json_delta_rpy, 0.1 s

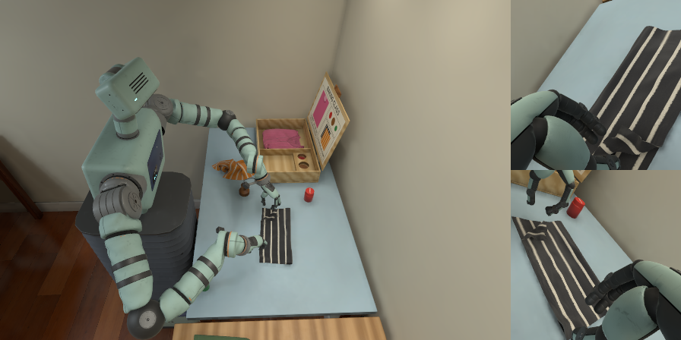R 440 -198 92, 2 17 -99, 91 40 9, 26, tips 12 20 105, 18 58 105, 3 59 105. L 505 21 70, -14 -5 -99, -91 40 11, 24, tips 13 -21 104, 18 -57 105, 3 -58 105. Base. Camera 411 -762 1042, 3 72 -70, 100 -3 2

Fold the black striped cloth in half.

{"left": {"position": {"x": 5.3, "y": -2.4, "z": -4.3}, "rotation": {"roll": 0.7, "pitch": 0.9, "yaw": 1.3}, "grip": 0.27, "thumb": {"thumb_x": 0.0, "thumb_y": -2.8, "thumb_z": -0.1}, "index": {"index_x": 0.0, "index_y": 1.0, "index_z": 0.0}}}
